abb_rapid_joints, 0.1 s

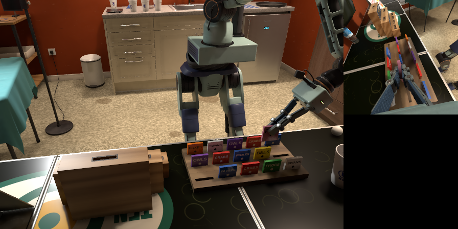R joints -31 58 -9 89 143 -62 143, 518 29 143, -1 -71 -70, -100 2 0, 8. Torso joints 373. Base. Camera 1135 -416 596, -85 15 -50, 18 98 -2
MoveAbsJ [-31.3,57.8,-9.2,89.3,143.1,-61.7,142.6], vmax, fine, tool0;
g_MoveTo 7.6;
Set_torso [373.1];
Set_base [0.0,0.0,0.0];

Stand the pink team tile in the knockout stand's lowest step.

MoveAbsJ [-27.9,55.1,-11.2,94.9,140.2,-56.9,141.5], vmax, fine, tool0;
g_MoveTo 0.0;
